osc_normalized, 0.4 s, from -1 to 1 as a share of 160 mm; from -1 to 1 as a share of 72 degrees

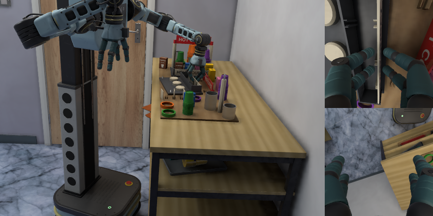R 319 -411 308, 0 0 -100, 0 100 0, 112, tips 19 -66 131, 19 66 131, -19 66 131, -19 -66 131. L 431 338 57, -10 -5 -99, 86 50 -11, 13, tips 19 15 131, 19 -15 131, -19 -15 131, -19 15 131. Base. Camera 857 -1427 619, -30 87 -39, 94 35 6

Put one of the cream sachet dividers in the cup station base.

[0.000, 0.000, 0.000, 0.000, 0.000, 0.000, -1.00, 0.000, 0.000, 0.000, 0.000, 0.000, 0.000, 0.000, 0.000, 0.000, 0.000, 0.000, 0.000, 0.007, -0.234, 0.265, 0.000, -0.017, -0.006, 0.76, 0.000, 0.000, 0.000, 0.000, 0.000, 0.000, 0.000, 0.000, 0.000, 0.000, 0.000, 0.000, 0.000, 0.000, 0.000]
